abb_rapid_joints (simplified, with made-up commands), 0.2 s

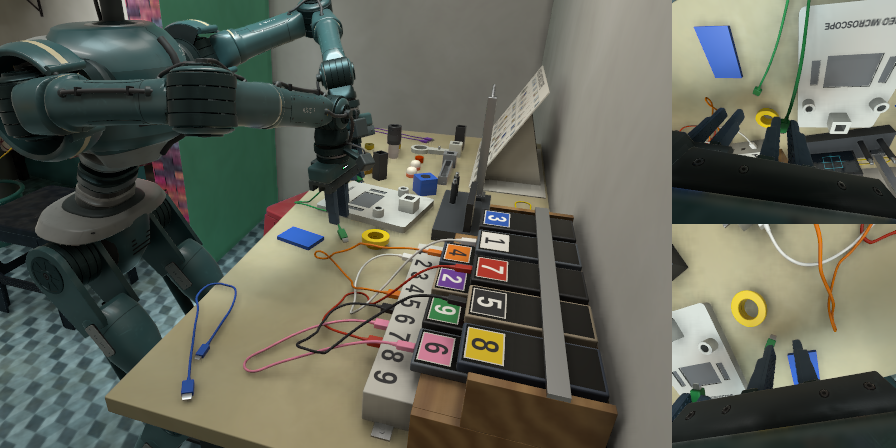R joints 97 6 -106 87 95 -70 95, 449 53 77, 7 8 -99, -25 -96 -9, 25. L joints 116 46 -121 118 -91 58 -140, 452 159 125, 26 -15 -95, 49 87 0, 11. Torso joints 349. Base. Camera 721 -798 503, -28 85 -45, 95 31 1
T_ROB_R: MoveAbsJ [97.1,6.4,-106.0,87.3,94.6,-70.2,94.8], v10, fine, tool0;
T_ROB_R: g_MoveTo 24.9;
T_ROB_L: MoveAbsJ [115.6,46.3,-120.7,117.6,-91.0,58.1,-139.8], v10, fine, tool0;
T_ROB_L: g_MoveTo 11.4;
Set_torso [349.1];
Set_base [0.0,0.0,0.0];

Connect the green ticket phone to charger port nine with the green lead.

T_ROB_R: MoveAbsJ [94.8,3.1,-105.6,82.7,95.2,-69.5,94.5], v150, fine, tool0;
T_ROB_L: MoveAbsJ [117.7,50.9,-121.4,118.4,-92.0,58.6,-139.1], v200, fine, tool0;
T_ROB_L: g_MoveTo 0.3;
